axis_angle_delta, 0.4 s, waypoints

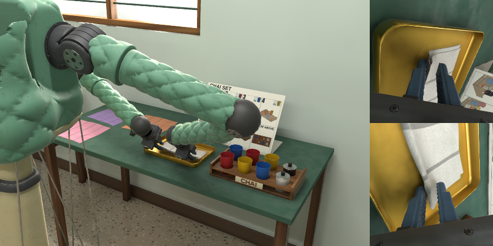R 551 -407 808, 66 -6 -75, 75 -6 66, 17. L 568 -221 808, 66 -6 -75, 74 -7 67, 17. Base. Camera -855 -1087 1626, 82 42 -39, 46 -89 1

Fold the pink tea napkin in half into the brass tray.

right position: 0.1 0.1 0.3; rotation: 0.87 0.50 -0.05 0.5; gripper: 2.2
left position: 0.0 0.1 0.4; rotation: 0.05 0.98 0.19 0.4; gripper: 2.2
base: 0.0 0.0 0.0
